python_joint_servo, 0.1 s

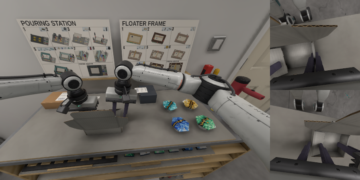R joints 86 17 -80 89 88 -89 -102, 473 2 903, 2 17 -99, 12 98 17, 39. L joints 105 32 -112 93 102 -75 -130, 492 157 866, 1 0 -100, 13 99 0, 6. Torso joints 306. Base. Head -12 35. Camera 156 -17 1291, 80 -16 -58, -20 -98 0
right.servo_j([1.501, 0.304, -1.391, 1.550, 1.537, -1.560, -1.784])
right.gripper.move(0.039)
left.servo_j([1.840, 0.561, -1.963, 1.625, 1.787, -1.316, -2.276])
left.gripper.move(0.006)
torso.move(0.306)
base.move(0.000, 0.000, 0.000)
head.move(-0.201, 0.619)

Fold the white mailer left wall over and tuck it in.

right.servo_j([1.482, 0.263, -1.433, 1.509, 1.507, -1.573, -1.784])
right.gripper.move(0.024)
left.servo_j([1.835, 0.560, -1.965, 1.623, 1.787, -1.314, -2.280])
left.gripper.move(0.005)
head.move(-0.200, 0.619)
